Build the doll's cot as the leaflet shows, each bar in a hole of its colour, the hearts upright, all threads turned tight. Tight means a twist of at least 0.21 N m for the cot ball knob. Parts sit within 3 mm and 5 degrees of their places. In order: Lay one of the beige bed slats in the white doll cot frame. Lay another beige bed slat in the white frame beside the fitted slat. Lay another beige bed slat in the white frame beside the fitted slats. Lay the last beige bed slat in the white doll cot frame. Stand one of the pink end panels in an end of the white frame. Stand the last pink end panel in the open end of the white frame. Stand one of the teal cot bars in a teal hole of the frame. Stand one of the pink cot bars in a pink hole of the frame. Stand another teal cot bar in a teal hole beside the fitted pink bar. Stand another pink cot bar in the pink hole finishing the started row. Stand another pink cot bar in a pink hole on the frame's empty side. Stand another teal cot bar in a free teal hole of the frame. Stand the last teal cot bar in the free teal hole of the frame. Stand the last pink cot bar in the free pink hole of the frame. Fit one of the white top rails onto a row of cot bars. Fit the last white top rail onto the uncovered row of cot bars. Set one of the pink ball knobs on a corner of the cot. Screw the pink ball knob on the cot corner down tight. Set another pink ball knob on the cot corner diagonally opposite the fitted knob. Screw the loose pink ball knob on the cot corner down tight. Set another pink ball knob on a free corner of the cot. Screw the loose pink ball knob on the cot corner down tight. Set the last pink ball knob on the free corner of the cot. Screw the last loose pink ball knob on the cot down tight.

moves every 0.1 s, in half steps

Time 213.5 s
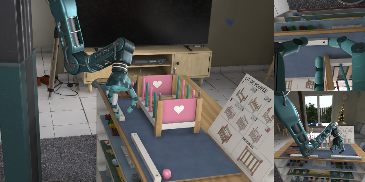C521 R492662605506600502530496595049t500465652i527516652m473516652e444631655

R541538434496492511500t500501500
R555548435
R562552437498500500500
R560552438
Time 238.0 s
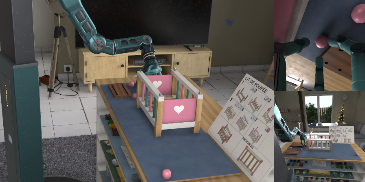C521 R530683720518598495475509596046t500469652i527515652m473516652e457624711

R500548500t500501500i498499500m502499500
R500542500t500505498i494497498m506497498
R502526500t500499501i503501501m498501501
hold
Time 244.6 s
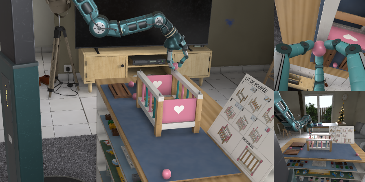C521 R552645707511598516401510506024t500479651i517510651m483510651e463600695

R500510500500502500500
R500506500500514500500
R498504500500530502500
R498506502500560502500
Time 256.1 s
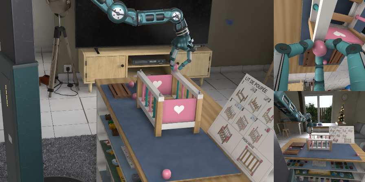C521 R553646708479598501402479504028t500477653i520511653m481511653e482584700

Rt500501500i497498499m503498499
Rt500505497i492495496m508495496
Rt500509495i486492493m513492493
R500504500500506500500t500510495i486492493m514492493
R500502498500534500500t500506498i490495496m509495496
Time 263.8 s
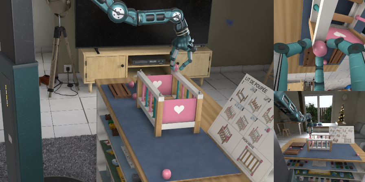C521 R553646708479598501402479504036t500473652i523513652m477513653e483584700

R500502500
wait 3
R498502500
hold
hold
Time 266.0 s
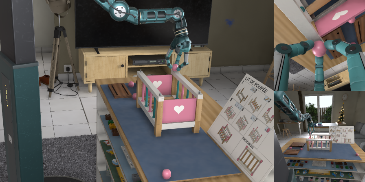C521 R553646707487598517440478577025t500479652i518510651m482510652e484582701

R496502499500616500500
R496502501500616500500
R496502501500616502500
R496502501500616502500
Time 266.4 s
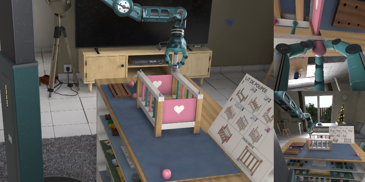C521 R552646707505598522521478595025t500479652i518510651m482510652e488577702

R498502502500616502500
R498502502500616500500
R498502502500616500500
R498502502500616500500
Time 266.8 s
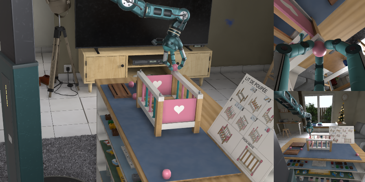C521 R552646708520598510587478545025t500479652i518510651m482510652e492570702

R501502504500616500500
R501502504502616500500
R501502504502614500500
R502502502502616500500
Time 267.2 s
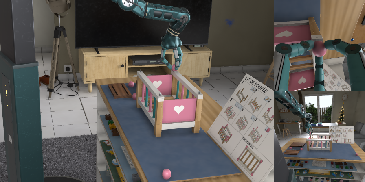C521 R552646708520598491590478463025t500479652i518510651m482510652e493570700

R502502502502616500500
R502502502500616500500
R504502501500616500500
R504502501500616498500
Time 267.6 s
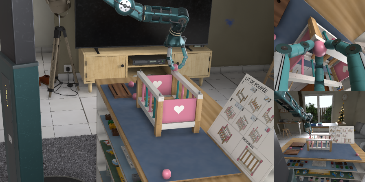C521 R552646708506598479530478407025t500479652i518510651m482510652e490575698

R504502499500618498500
R504502499500616498500
R504502499500616498500
R503502497500616498500
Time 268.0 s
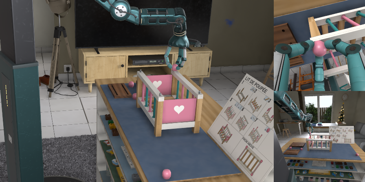C521 R553647708487598482448478417025t500479652i518510651m482510652e486581698

R502502498498616498500
R502502498498616498500
R502502498498592498500
R502502500497544497500
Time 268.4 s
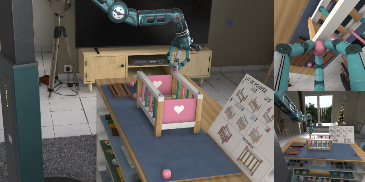C521 R553647708478597494407478470025t500479652i518510651m482510652e483584699

R500502500
hold
R500502500498500500500t500509496i489493495m511492494
hold
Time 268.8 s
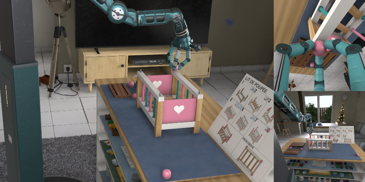C521 R553647708479598495406479475025t500479652i518510651m482510652e482584699

Ri489493495m511492494
R500502500498496500500t500505498i494496497m506496497
R500502500498492500500t500500501i499500500m501500500
R500502500498468500500t500499500i501500500m499500500
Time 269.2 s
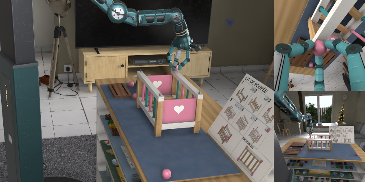C521 R553646708479598494407478470027t500478652i519511652m482511652e483584699

R498502502498428500500t500499500i501501500m499501500
R497502503500400500500t500498499i501501499m498501499
R498502502500392500500t500498499i501501499
R500502500500392500500m498501500
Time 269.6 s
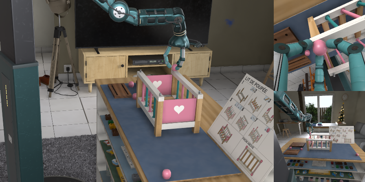C521 R552646708489597481451477416032t500475652i521512652m480512651e484582698

R500502500502392500500
R498500500502392500500
R498502500500392500500m498501500
R500502500500392500500
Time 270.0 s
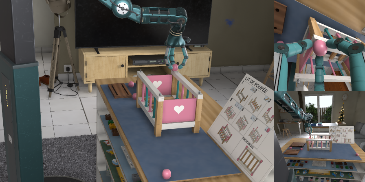C521 R552646708504598478518478404033t500475651i522512651m479512652e488578698

R500502498500392500500
R500500498500392500500t500499501i501500501m499501501
R500502498500392500500
R500502498500392500500i501501501
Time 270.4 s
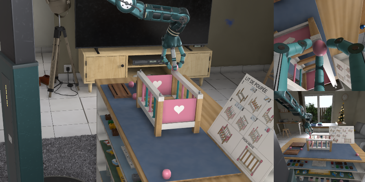C521 R552646708519597488582478447036t500474652i522513652m477513652e492572699

R500502498500394500500
R500502500500392500500
R502502500500392500500
R504502499498392500500
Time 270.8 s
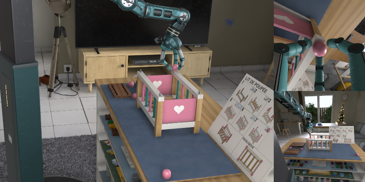C521 R552646708521597508592478532036t500474652i523513652m477513653e493570701

R504502499498392500500
R504502499500392500500
R502504500500392500500
R502504500498392500500
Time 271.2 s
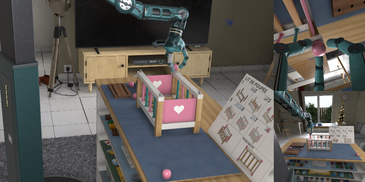C521 R552646708509597520540478589036t500474652i523513652m477513653e490574702

R504502499498392500500
R504502501500392500500
R502502502500392500500
R502502502500392500500
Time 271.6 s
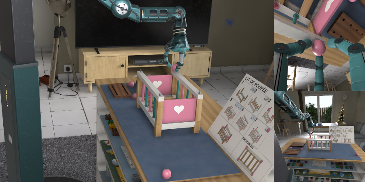C521 R552646708493598521472478593036t500474652i523513652m477513653e486579702

R502504502500392500500
R502504500500418498500
R500502500500460498500
R500502500
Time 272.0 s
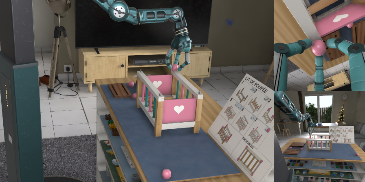C521 R552646708483598514424479562036t500474652i523513652m477513653e484583701

hold
hold
Rt500505500i496498500m505497500
hold
Rt500505500i496498500m505497500
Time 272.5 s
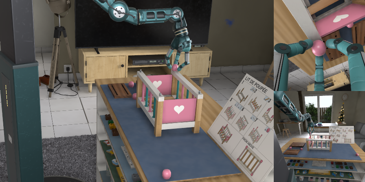C521 R552646708483598514425479562030t500477653i520512652m480511653e483583701

Rt500501499i499499499m502499499
Rt500505498i494497498m506496497
Rt500509496i490494495m511494494
Rt500511495i488493494m513493493
hold
R500500500500518500500t500510496
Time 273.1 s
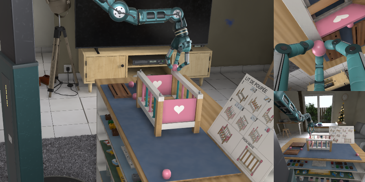C521 R552646708483598514425479562025t500478652i518510651m482510652e483583701

R500500498500550500500
R500500498500580502500
R498500498500598502500
R498500498500608500500
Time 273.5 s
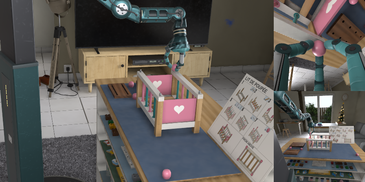C521 R552646708495598521477478595025t500478652i517510651m482510652e486579702

R498500500500610500500
R496500501500610500500
R496500501500612500500
R498502502500612500500
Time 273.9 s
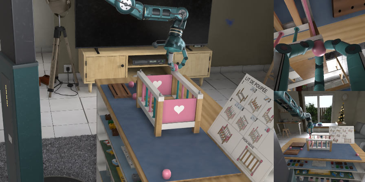C521 R552646708513598518555478581025t500478652i517510651m482510652e490574702

R498500502500612500500
R498500502500612500500
R498502502502610502500
R498500502502610500500
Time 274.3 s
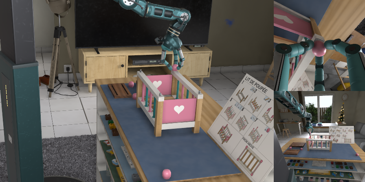C521 R552646708521598505595478523025t500479652i517510651m482510652e494569701

R501500504500612500500
R501502504500612500500
R501502504502610500500
R503502503502612500500
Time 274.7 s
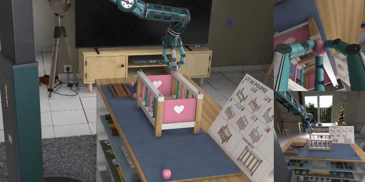C521 R552646708516598486575478437025t500479652i518510651m482510652e492571699

R503502503500612498500
R502502502500612498500
R504502501500612498500
R504502501500612498500
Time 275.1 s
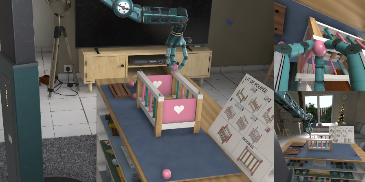C521 R552647708500598478504478403025t500479652i518510651m482510652e488577698

R504500499500612498500
R504502499500612498500
R504502499497612497500
R502500498497612497500
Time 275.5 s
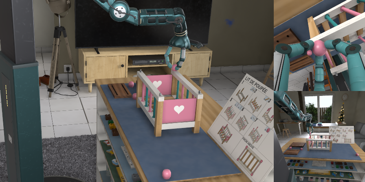C521 R552647708483597485430477432025t500479652i518510651m483510652e484582698

R502500498498612498500
R503502497500586498500
R504502499499542496500
R502500500497512497500
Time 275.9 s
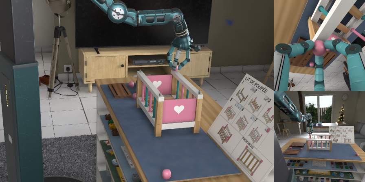C521 R552647708479598495406478474025t500479652i518510651m483510652e483584699

hold
hold
hold
hold
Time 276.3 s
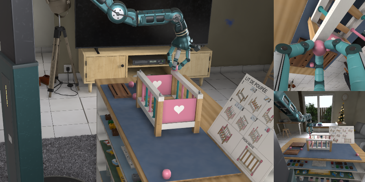C521 R552647708479598495406478475025t500479652i518510651m483510652e482584699

R502502500501494496500t500506498i493495497m507495497
R502502500504486491500t500501499i498499499m502499499
R500502500510456492500t500499500i501500500m499500500
R500504500515426493500t500499500i501501500m499501500
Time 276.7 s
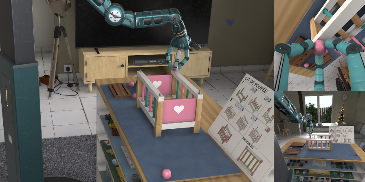C521 R552646708484599495410484459027t500478652i519511652m482511652e480587698

R500506500515412493500t500498500i501501500m498501500
R502506498514410491500t500497500i501501500m498501500
R502504498512408491500t500498500
R500502500510408492500
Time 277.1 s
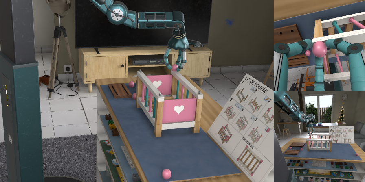C521 R552647708494600498463496407032t500475652i521512652m479512652e483584693

R500502500508408490500
R500504500506414490500i501501500m499501500
R500502500503448493500t500499500m498501500
R502502500502482498500i502501500
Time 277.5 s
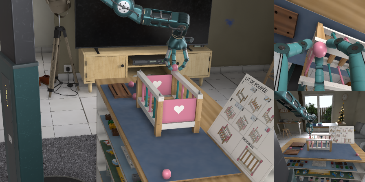C521 R552647708500600500511500401034t500475652i522513652m478513652e490575691

hold
Rt500499500
hold
hold
hold
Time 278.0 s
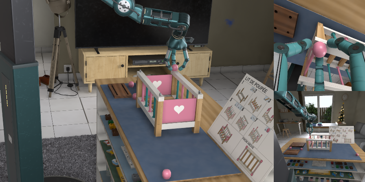C521 R552647708500600500511500401036t500473652i523513652m477513652e490575691

R504504499
hold
hold
hold
Rt500504500i496498500m503498500
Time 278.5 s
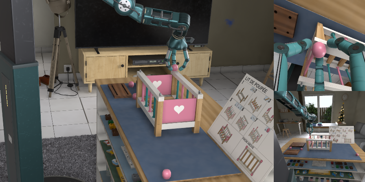C521 R553647708500600500511500401036t500474652i523513652m478513652e491574691

hold
Rt500504500m504498500
Rt500499500i499500500m501500500
Rt500505498i492496497m508495497
Rt500511495i485491492m515491492
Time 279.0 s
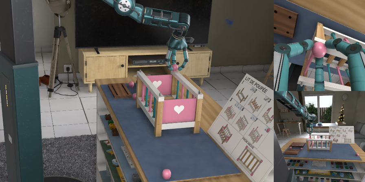C521 R553647708500600500511500401028t500477652i518511652m480511652e491574691

R502502502500508500500t500510496i488493494m513492493
R502502500500524500500t500511496i487493493m515491492
R500502500500546500500t500513494i485491491m518489490
R500502500500568500500t500514493i483490490m520489488
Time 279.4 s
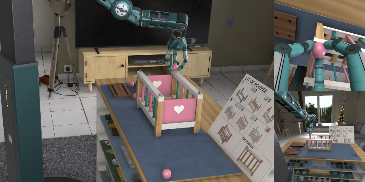C521 R553647708499600500493500400024t500479651i516509651m481511652e486580691

R500502500500582498500
R500502500500586498500t500513494i484491491
R500502500500586500500
R500502502500586500500m519489489
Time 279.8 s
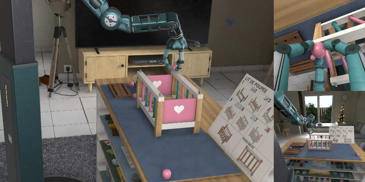C521 R552648707500600500435500424024t500479651i516509651m481511651e475591693

R500500502500584500500
R500500502500584500500t500514493i482490490m521488488
R503500503500566500500t500517491i480489487m524486485
R503500503500534498500t500519490i477487485m526485483
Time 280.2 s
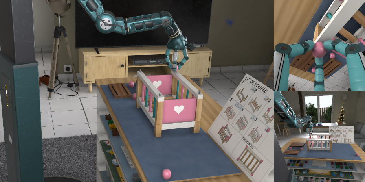C521 R552648707500600500404500471024t500480651i516509651m481511651e470595697

Rt500520490i476486484m528484482
hold
Ri476487484
hold
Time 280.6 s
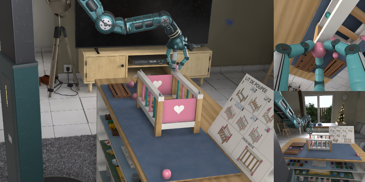C521 R553648707501600500403501475023t500480651i516509650m481511651e470596697

R500500502500498502500t500510495i487493493m515491492
R500500502500494502500t500501500i499500500m501500500
R498502500500472500500t500499500i501500500m499500500
R498502500498438500500t500499500i501501500m499501500
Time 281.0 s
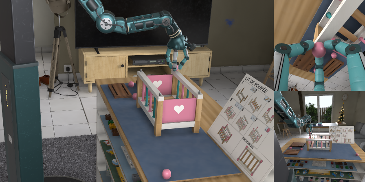C521 R553647708500600500404500471026t500479651i517510651m480511652e470595696

R498502500498414500500t500499499
R500502500500406500500m499501500
R502504498502404500500i500500499
R502502500502404500500
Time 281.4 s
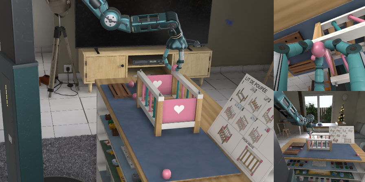C521 R553647708500600500448500415029t500476651i518510651m479512652e477590693

R502502500500410500500
R500502500500420500500
R500502500500430500500
R502502500500454500500
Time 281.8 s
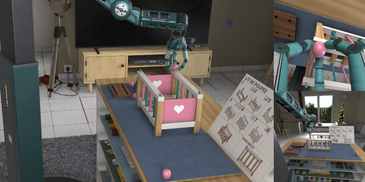C521 R553647708500600500507500400030t500476651i518511650m479512652e489576691

hold
hold
hold
Rt500496502i502501502m501500501
Ri500500502m503498501
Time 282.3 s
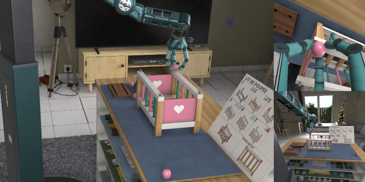C521 R553647708500600500514500401031t500475652i519511651m479512652e491573691

hold
R502502500t500508498i492495497m509495496
Rt500519493i481489489m520488488
Rt500525488i473484481m529483480
